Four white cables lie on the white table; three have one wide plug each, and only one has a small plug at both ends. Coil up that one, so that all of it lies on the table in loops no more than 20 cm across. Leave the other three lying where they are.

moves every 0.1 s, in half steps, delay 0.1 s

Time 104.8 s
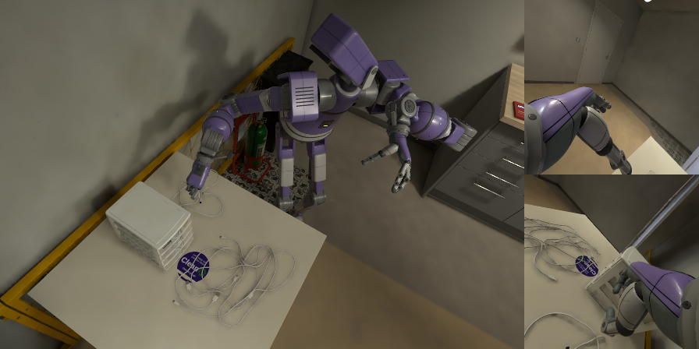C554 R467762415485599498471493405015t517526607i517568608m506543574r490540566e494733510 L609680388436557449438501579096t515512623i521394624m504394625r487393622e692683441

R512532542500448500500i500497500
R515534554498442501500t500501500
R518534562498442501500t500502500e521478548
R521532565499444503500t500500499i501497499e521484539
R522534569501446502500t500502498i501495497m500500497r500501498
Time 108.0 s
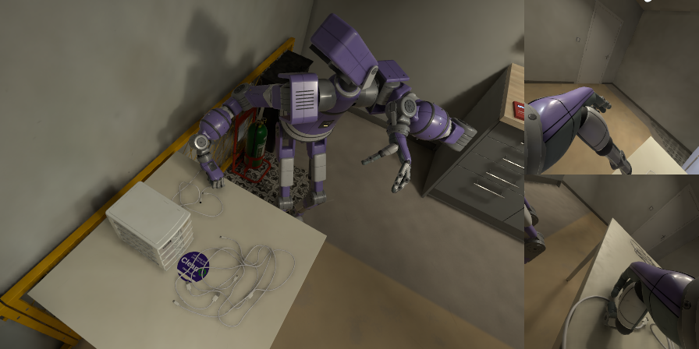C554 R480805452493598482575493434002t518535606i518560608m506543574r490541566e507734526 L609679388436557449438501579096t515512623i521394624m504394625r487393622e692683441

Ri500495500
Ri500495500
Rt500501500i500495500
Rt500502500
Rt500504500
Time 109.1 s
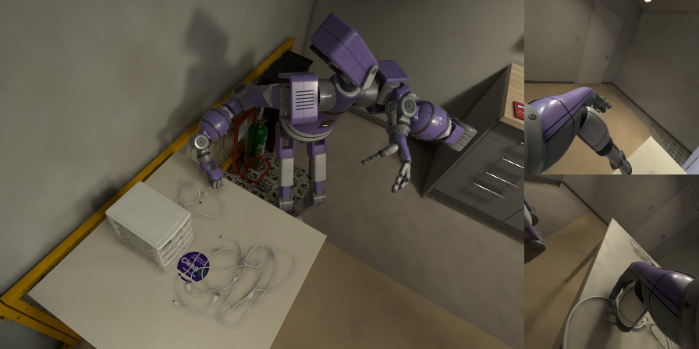C554 R480804452493598482575493434000t517540608i519552610m506543574r490541566e507734526 L609679388436557449438501579096t515512623i521394624m504394625r487393622e692683441

R500474500500502500500i501494496m500500497
R496468491500514500500m500500497r500500497
R492470479500526500500m500500497r500500497
R485478472500534500500m500500497
R478482466500536500500m500500497r500500497
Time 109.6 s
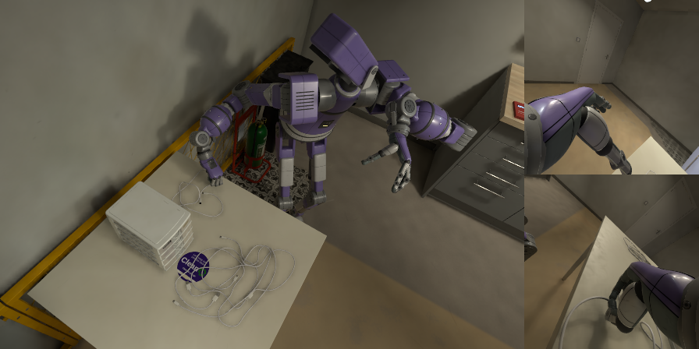C554 R479799450492598483568493427000t517540607i519552609m507543570r490541562e507732528 L609679388436557449438501579096t515512623i521394624m504394625r487393622e692683441

R470488462500534500500m500500497
R463494459498532501500m500500497r500501498
R456502457498530501500
R456508459500528500500m500501498r500501499
R474518461500518500500t501506497r500501499
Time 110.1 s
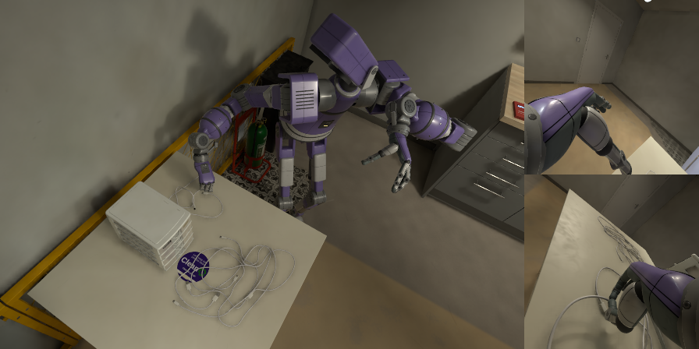C554 R470796440487598486543493410000t517540607i519552609m507543566r490541558e506734524 L609679388436557449438501579096t515512623i521394624m504394625r487393622e692683441

R497526465
R518524474499496503500
R530518484499492503500
R531512492500494500500
R525508497500496500500
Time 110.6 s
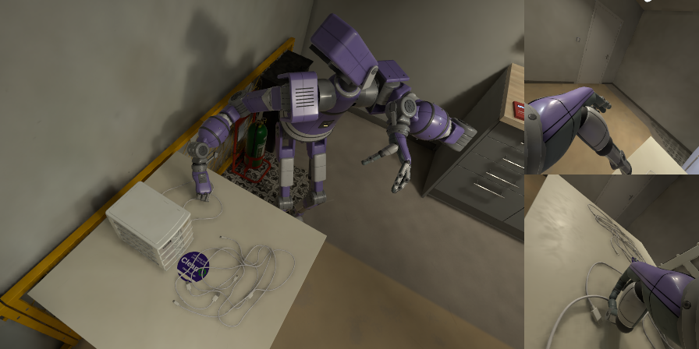C554 R470802432486598487538493408000t517540607i519552609m507544564r490542557e504738518 L608680388436557449438501579096t515512623i521394624m504394625r487393622e692683441

R514504497
hold
hold
hold
hold
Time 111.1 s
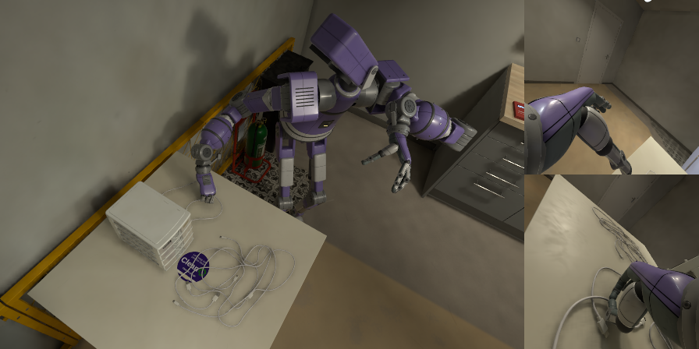C554 R473803431486598487540493408000t517540607i519552609m507544564r490542557e505739519 L608679388436557449438501579096t515512623i521394624m504394625r487393622e692683441

R501496504500492500500
R504492509500484500500
R510488520499476498500
R517484528501468497500
R522482534502464499500
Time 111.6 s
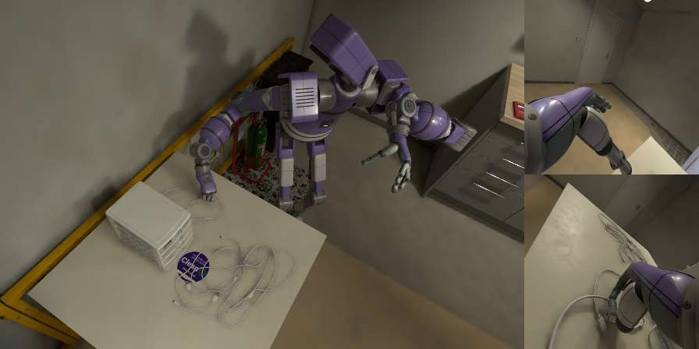C554 R474801434488598485549493413000t517540607i519552609m507544564r490542557e504737519 L608680388436557449438501579096t515512623i521394624m504394625r487393622e692683441

R525484537500464500500
R527490537499466498500
R526494535500466500500
R525500531502464499500
R521506526502466499500
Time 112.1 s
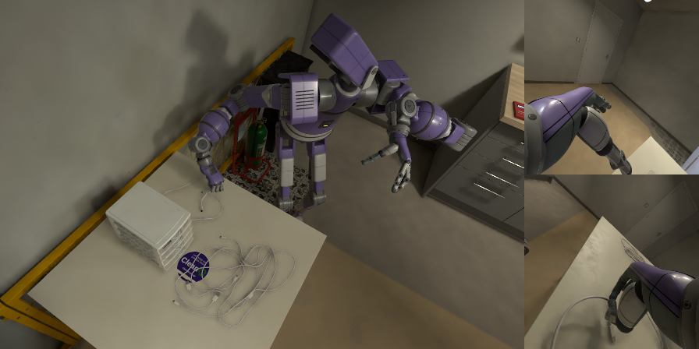C554 R481798443493598482575493434000t517540607i519552609m507544564r490542557e503732523 L609680388436557449438501579096t515512623i521394624m504394625r487393622e692683441

R515512518500470500500
R509518512500476500500
R504522505501484497500
R500520500501490497500
R499512498
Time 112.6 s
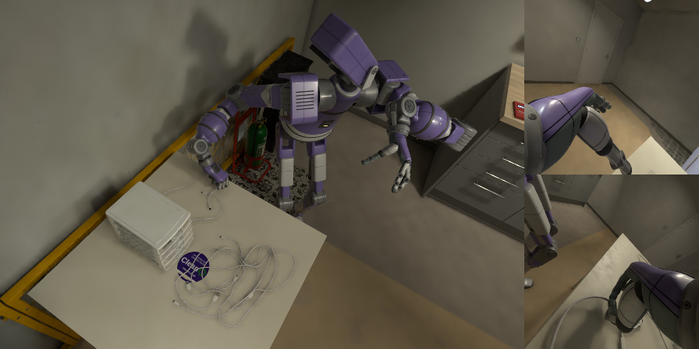C554 R485801447498598481588493454000t517540607i519552609m507544564r490542557e501732521 L609679388436557449438501579096t515512623i521394624m504394625r487393622e692683441

hold
R500500500501500502500
hold
hold
hold
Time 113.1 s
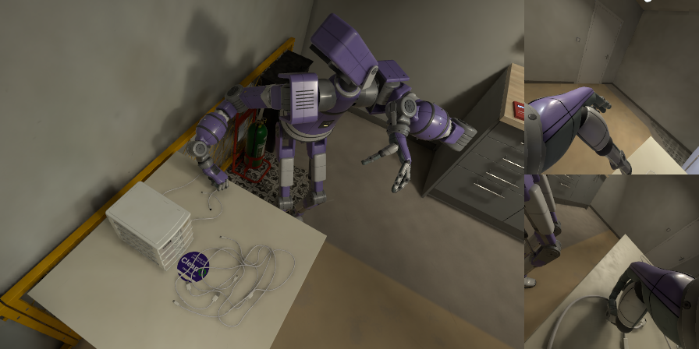C554 R485803447499598482590493456000t517540607i519552609m507544564r490542557e500733520 L609679388436557449438501579096t515512623i521394624m504394625r487393622e692683441

hold
R496496495500506500500
R491494488500514500500
R486494480500520500500
R482496475498526501500
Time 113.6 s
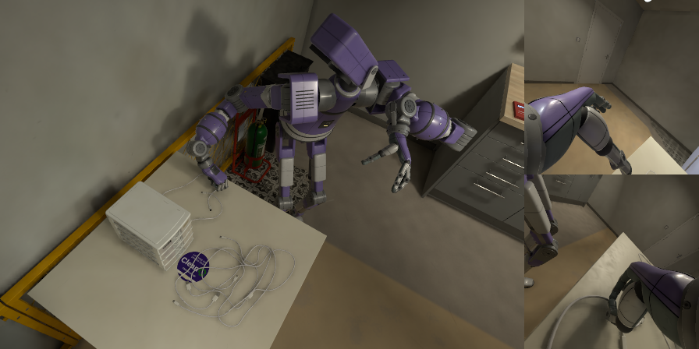C554 R484802446498598482587493452000t517540607i519552609m507544564r490542557e500733520 L609679388436557449438501579096t515512623i521394624m504394625r487393622e692683441

R481500478498524501500
R485504482500520500500
R490506485500514500500
R494506490500510500500
R496504495
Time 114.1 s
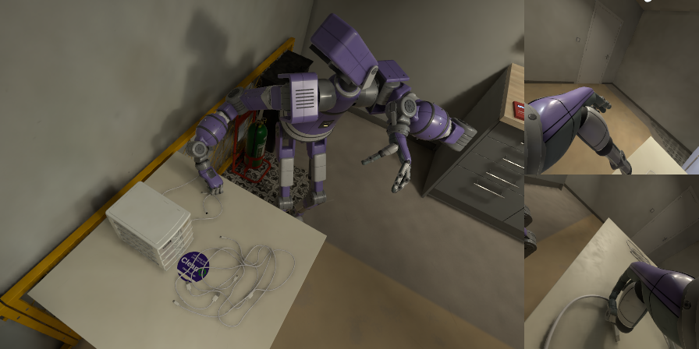C554 R479802441495598482577493436000t517540607i519552609m507544564r490542557e501735519 L608679388436557449438501579096t515512623i521394624m504394625r487393622e692683441

hold
hold
hold
hold
hold
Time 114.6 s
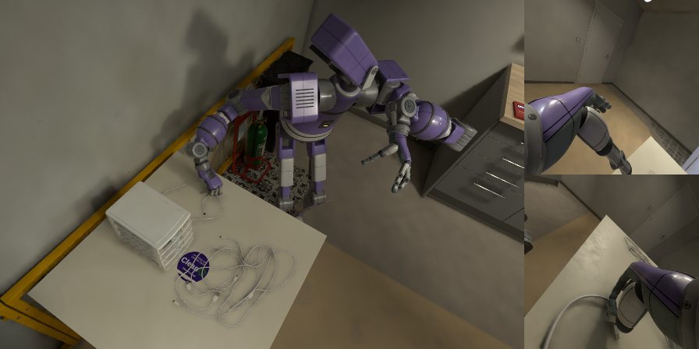C554 R479803440494598482575493435000t517540607i519552609m507544564r490542557e501735518 L609679388436557449438501579096t515512623i521394624m504394625r487393622e692683441

hold
Rt501504498i501496497m500500501
Rt500498499i500503498m500500502r500499503
Rt500491499i499510499m500499507r500499505
Rt500489501i499512499m500499505r500499505
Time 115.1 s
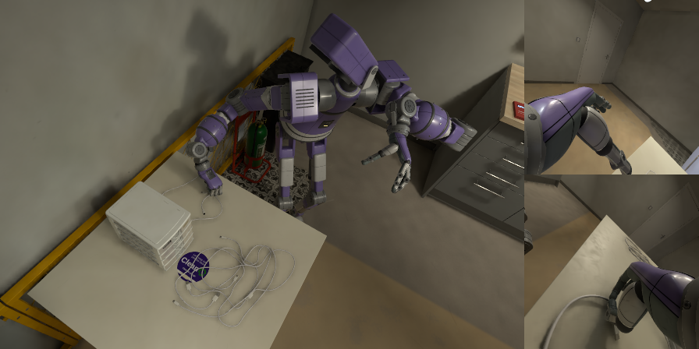C554 R479803440494598482575493435000t518540607i519553608m507544565r490542558e501735518 L609680388436557449438501579096t515512623i521394624m504394625r487393622e692683441

Rr500499505
Rt500496500i499505500m499500504r500499504
hold
Rt500499499m500500503
hold
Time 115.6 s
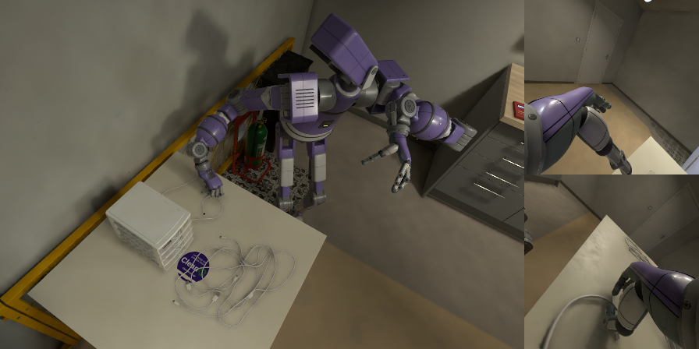C554 R479803440494598482575493435010t517529607i517565608m506543573r490540565e501735518 L609679388436557449438501579096t515512623i521394624m504394625r487393622e692683441

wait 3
R500498500
R500494500
R500488500
R500482500
R500474500
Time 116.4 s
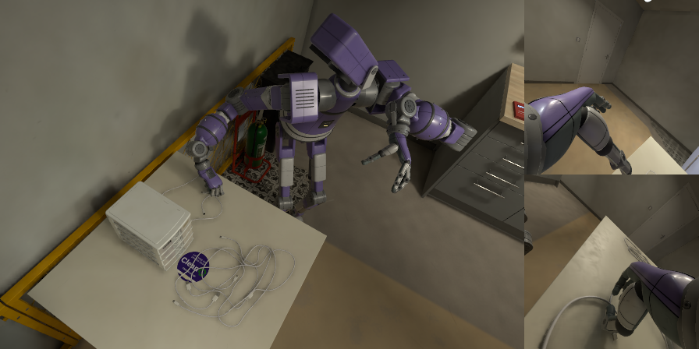C554 R479801440494598482575493435011t517529606i517566608m506543574r490540566e501735519 L608680388436557449438501579096t515512623i521394624m504394625r487393622e692683441

R500468500
R500466500
R500466500
R500472500
hold
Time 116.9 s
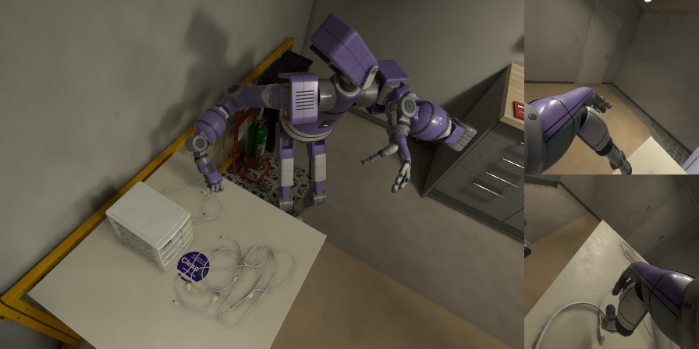C554 R479792440494598483575493435011t517529606i517566608m506543574r490540566e500731521 L609679388436557449438501579096t515512623i521394624m504394625r487393622e692683441

hold
hold
R505498479500502500500t500501500
R512496453500504500500t500503499i500497499m500500499r500500499
R520500426500506500500t500502500i500498500m500500501r500500501
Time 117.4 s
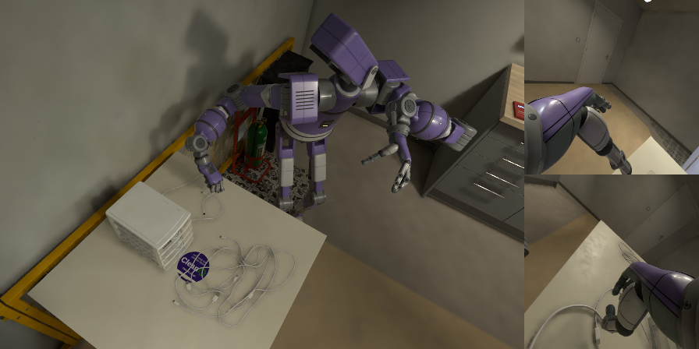C554 R480791437494598483575493434010t518529606i517566608m506543574r490540566e499731521 L609679388436557449438501579096t515512623i521394624m504394625r487393622e692683441

R523506410t500501500m500500501r500500501
R522512414498502501500t500503499i500497499m500500498r500500498
R520518430t500499500i500499500m500501500r500500499
R515518449t500501499i500497499m500500499r500500499
R510514464t500500501i500500501m500500502r500500501e491506471
